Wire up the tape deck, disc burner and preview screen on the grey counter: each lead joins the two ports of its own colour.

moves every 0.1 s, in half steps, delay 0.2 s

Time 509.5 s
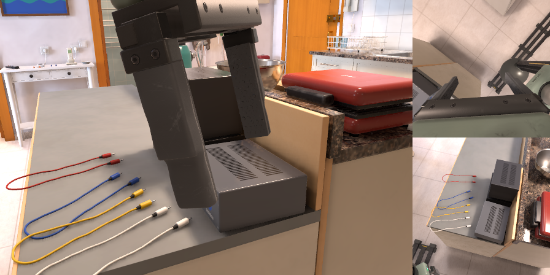C518 R506525304522597491461501408110e433459242

hold
B504500500
B513500500
B526500500
B538500500
B548500501
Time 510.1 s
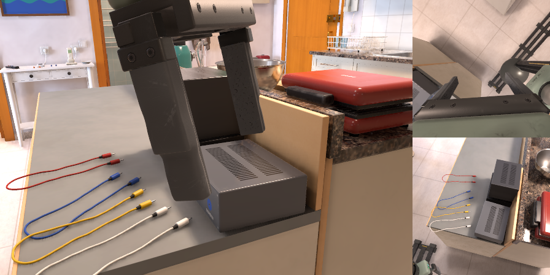C518 R504525307522597492461501408110e432459244

B556500501
B560500501
B561500500
B559500500
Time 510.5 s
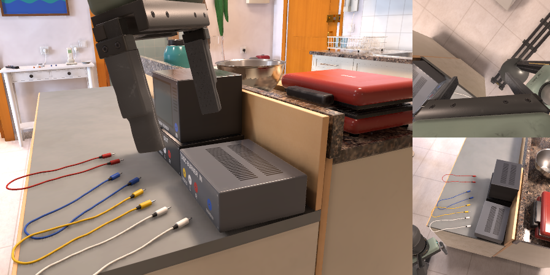C518 R495525328522597492461501408110e424459263

B555500501
B549499501
B539499500
B527501500
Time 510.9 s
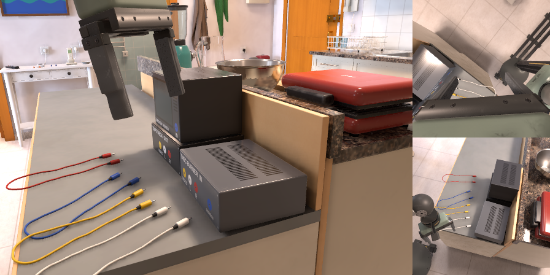C518 R484525352522597491461501408110e413459287

B514501500
hold
hold
hold
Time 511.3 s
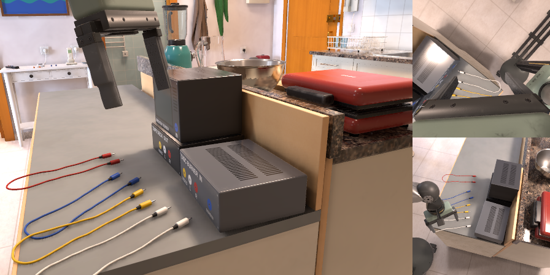C518 R480525362522597491461501408110e408459299

hold
hold
R495506509501490494493
R491514522503480490486
R483520532504476488500
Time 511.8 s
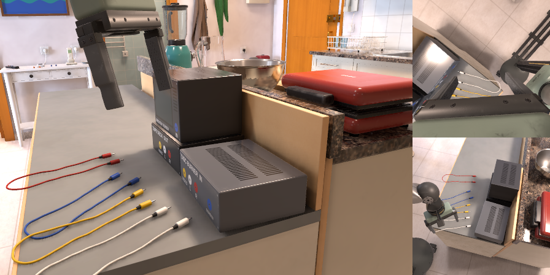C518 R480525361522597492461501408110e408459299

R480528537505474487491
R475532543504472484500
R473534547504470484492
R473534547506470485500
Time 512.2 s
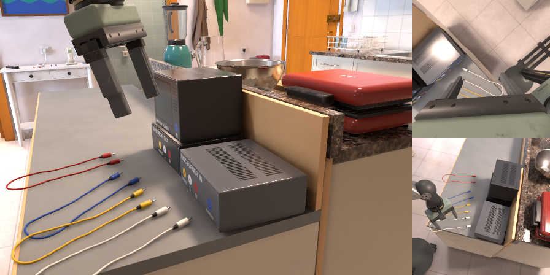C518 R477530368531595499478506403087e405459298

R473534547506470485491
R471534550504470484500
R474534550504470484491
R472534549507468483500
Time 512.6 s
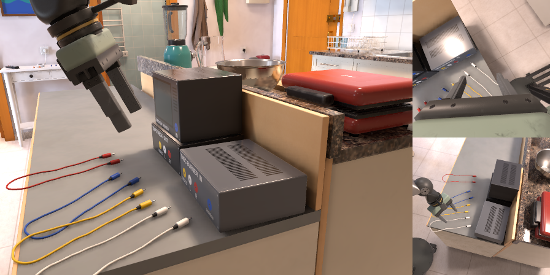C518 R471537378541590510502510401070e402458298

R472534549507466483491
R472534549505468482500
R474534550504468484493
R472534549506468485500
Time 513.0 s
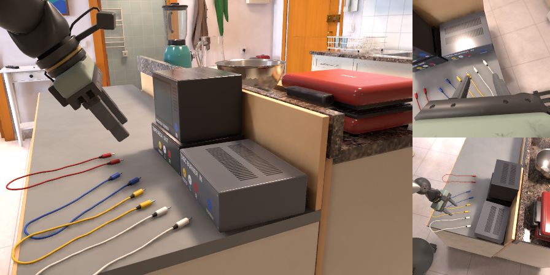C518 R465545390549584525528512405052e402459300

R472534549507468483493
R472536549504470484500
R474538550504470484500
R478540550506470485500
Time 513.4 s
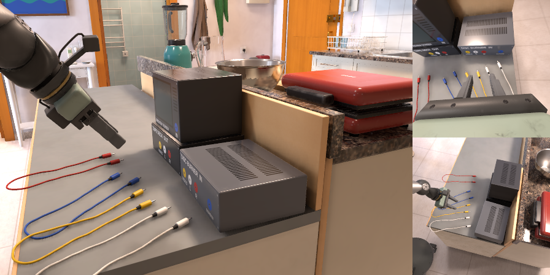C518 R459553401551576540552510415038e403460305

R480540546506472485500e515514540
R488544544505472487500
R496546541505474487500
R503542533504478488500
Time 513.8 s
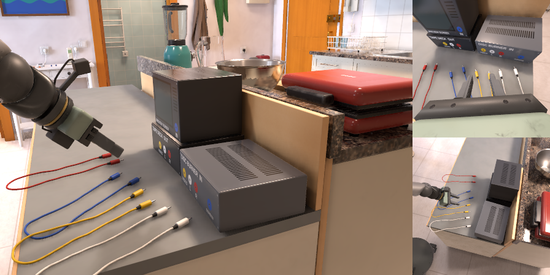C518 R454562412549569553570505429038e406463314

R508534524503482490500
R509522514503490495500
R504512509
hold
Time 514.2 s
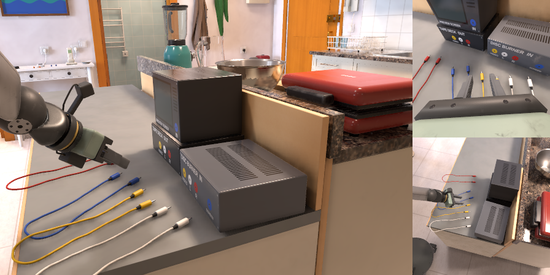C518 R454571419545564563581500442038e414467322

hold
hold
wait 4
R510524512500500500490
R518550525500500500486
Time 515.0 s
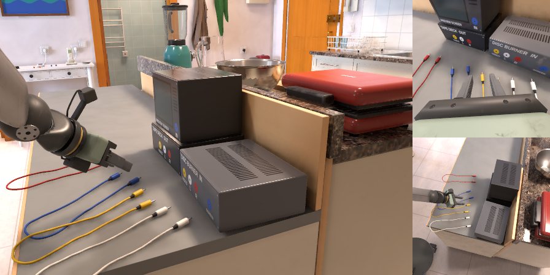C518 R455573420544563564582500443038e416469323

R524570531
R521572529499500502500
R514560521
R505542507
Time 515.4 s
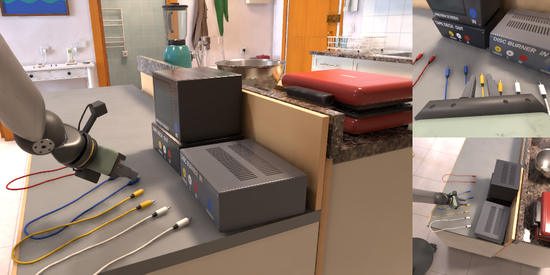C518 R458582424544563564582500443024e422475331

R502524501
R502514501
hold
hold
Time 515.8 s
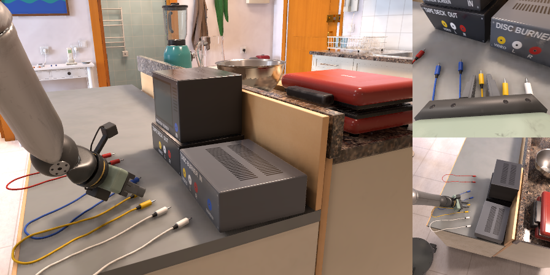C518 R460592427544564563582500443024e428482337

R500500500500500500476
hold
hold
hold
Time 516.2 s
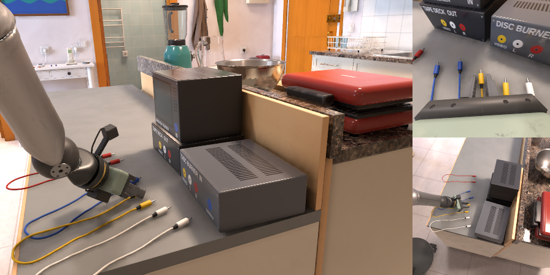C518 R461593427544564563582500443011e429482337

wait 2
R500476500
R497452505500502500500
R492440528502506501500
R489442555505512503500
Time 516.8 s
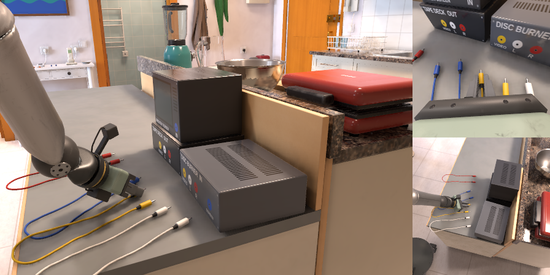C518 R461591427544564563582500443011e428481337

R484458577508520506500
R479480591510522507500e462530555
R478492597510524507500e477544560
R479496595510526507500
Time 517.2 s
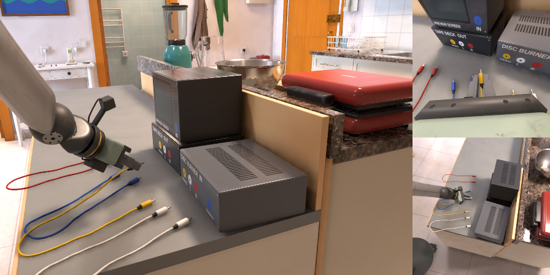C518 R458579438548563562576505436011e417479340

R479500595510524507500
R479504595511524508500
R479512595511524508500
R484524591510524507500
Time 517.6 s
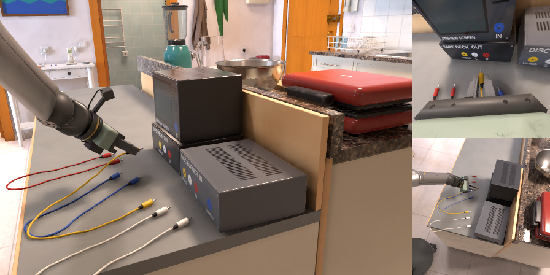C518 R454578460555562556563514423011e413490353

R510532575510522507500
R535532559511520506500
R541520538507514504500
R530508520504506502500
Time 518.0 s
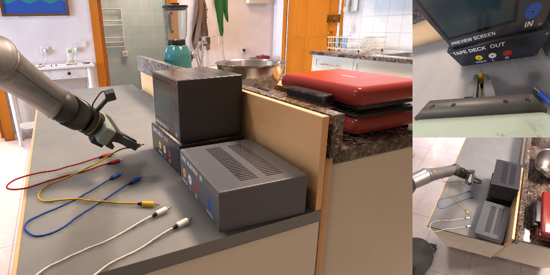C518 R452583479561562550546523415011e411510367

R517500507
hold
hold
hold
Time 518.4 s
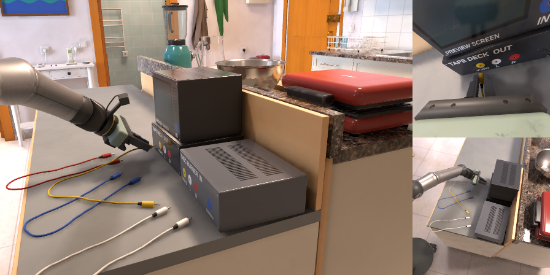C518 R458586485563561548540527413011e413521371

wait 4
R505500503
R509500505
R513500505
R513500505
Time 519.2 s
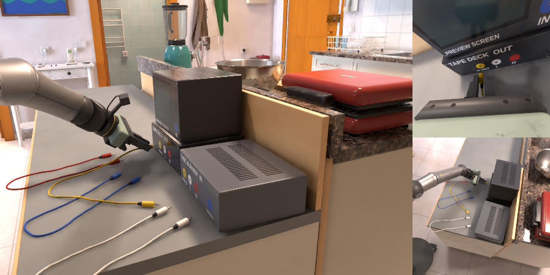C518 R458586485563561548540527413011e413521372

R512500507
R514498507
R517500507
R519500508
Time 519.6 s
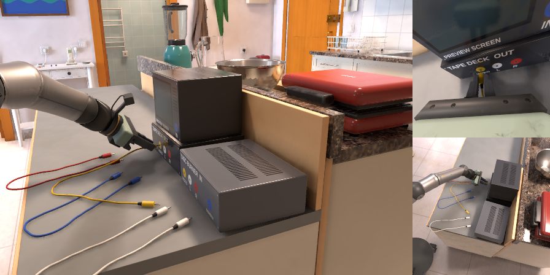C518 R461586486563561548540527413011e414524372

R519500508
R522500509
hold
hold
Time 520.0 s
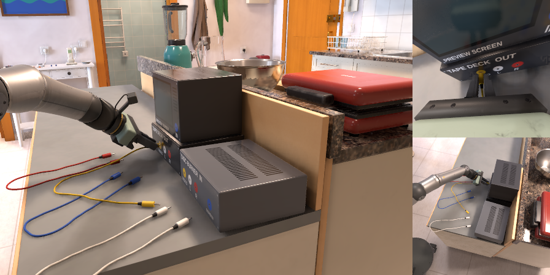C518 R463586487562562548540527412011e415526373

R506500501
R499500497
R499500497
R499500497
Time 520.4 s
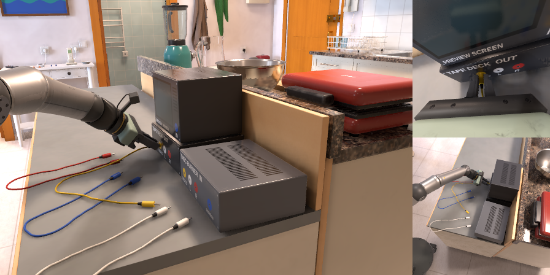C518 R463586488562562548540527413011e416527373

hold
hold
R499500497500502500512
hold
hold
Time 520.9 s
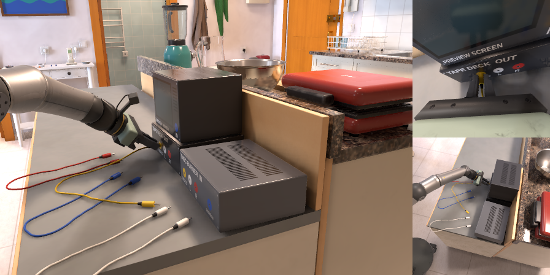C518 R463586488563561548541527413011e415526373

hold
R494488494
R484470487e502462488
R479456466498498499504
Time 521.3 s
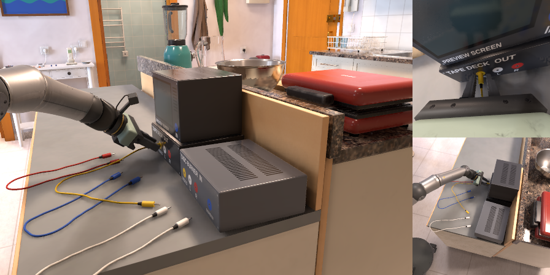C518 R463586487563561548540527413023e415526373

R480456440496496498500
R487462417495492497503
R494476404491490495500
R501488399488488496500
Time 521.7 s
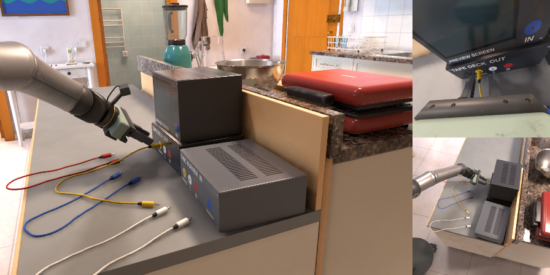C518 R459578480563561548542526413027e415510367

R503496400488486496500e502422436
R506498399488486496505e501432437
R506500399489486494500e496440439
R505502401489486494500
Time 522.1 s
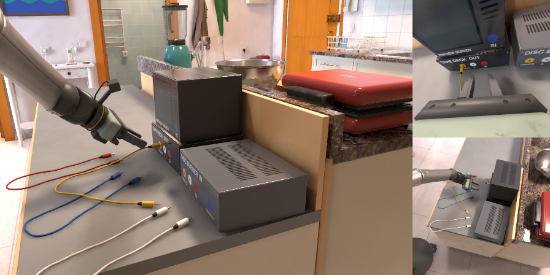C518 R459574458560562550551519416030e414489352

R507506402487486495500
R508508400487486495500
R506510399489486494500
R506520404491488495503
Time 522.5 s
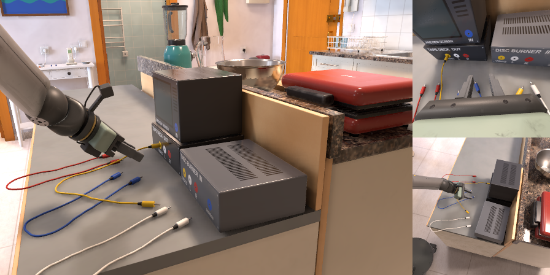C518 R460574436557564552561510421035e412477339

R505532410490488497500
R504532428492492498500
R501524455496496498500
R500516479
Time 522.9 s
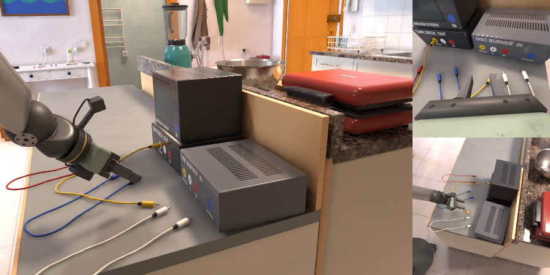C518 R461578414554565553569502427038e413470328

hold
hold
R500500500
hold
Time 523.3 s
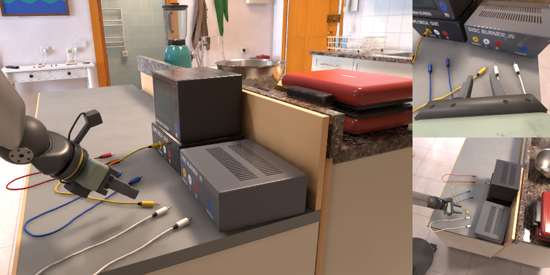C518 R461582408554566553570500429038e414470326

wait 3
R501498503500512500500
R502496505500524500500
R500496509500528500500
R502494510500532500500e488512523
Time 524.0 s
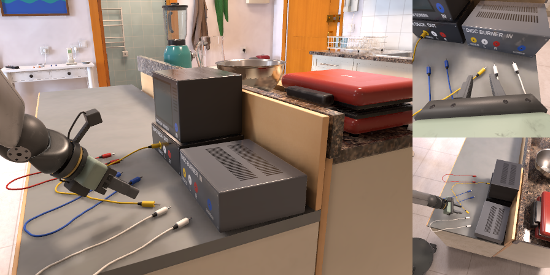C518 R461582408557566549565500424038e413470327

R500494513500534500500
R499494515498534499500
R498492517498536499500
R497494519500536500500
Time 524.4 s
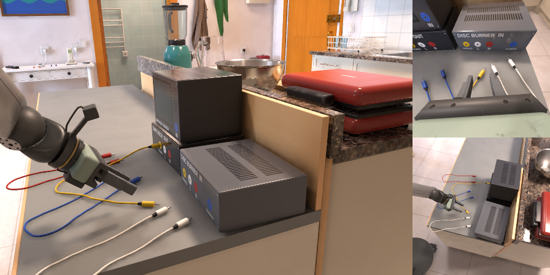C518 R461580411567566534545500411038e410472332

R496498520500536500500
R498504517500536500500
R499508511500534500500
R498510504500532500500
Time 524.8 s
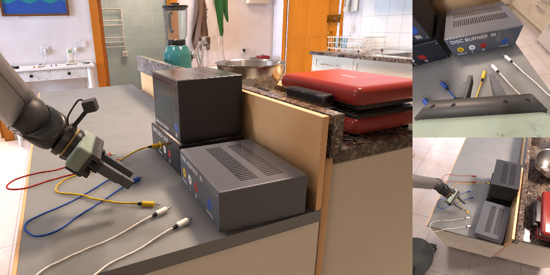C518 R460579415574566514518500402038e409477340

R498510499500530500500
R499508497500526500500
R498504499500518500500
R499502502500510500500
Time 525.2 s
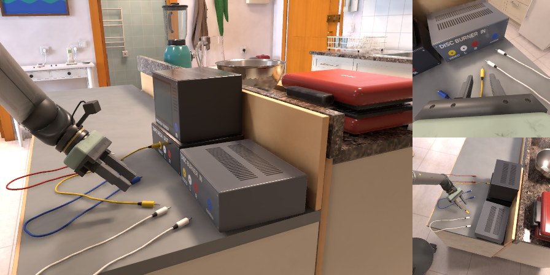C518 R460581415575566495494500400038e409484348

hold
hold
hold
hold
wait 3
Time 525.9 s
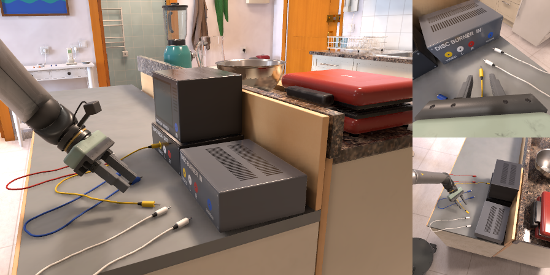C518 R460582415574566490487500401038e409486351

R517504498500500500489
R534506495500500500479
R540508496
R538508497
R533516497
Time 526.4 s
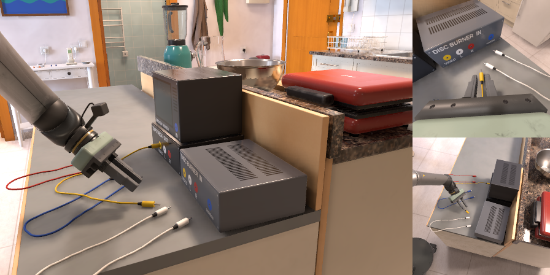C518 R465583415574566490487500401017e411487351

R525524495
R513532498e513514509
R503536499501498498500e510516512
R495530502
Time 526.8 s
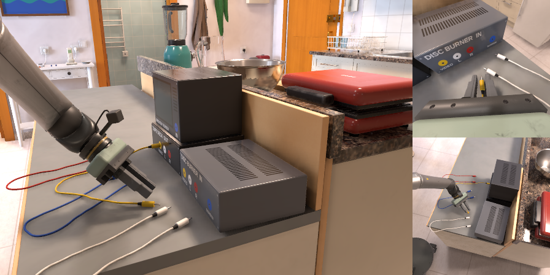C518 R471587414574566490487500401017e414489352

R490522502500500500500
R490512502
R491504500
R491502500
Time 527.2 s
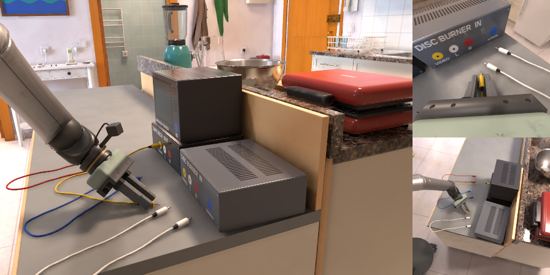C518 R470593414575566491488500401017e415492355

hold
R497502501
R497502501500500500483
hold
